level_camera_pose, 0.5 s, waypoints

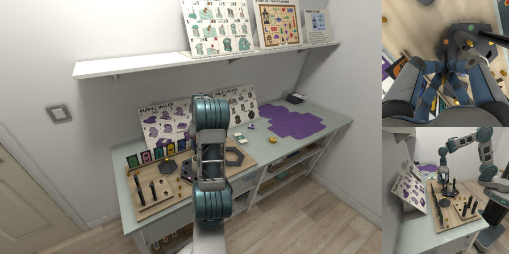R 36 604 653, 0 100 0, -73 0 -68, 14, tips 0 -16 157, 17 0 157, 0 18 157, -16 0 157. Base. Camera 752, 0 58 81, 100 0 0
R509651413500600500427500432014t500500500i500500500m500500500r500500500 B500500500

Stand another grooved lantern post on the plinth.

R509650413500600500427500432025t500492500i507500500m500507500r493500500
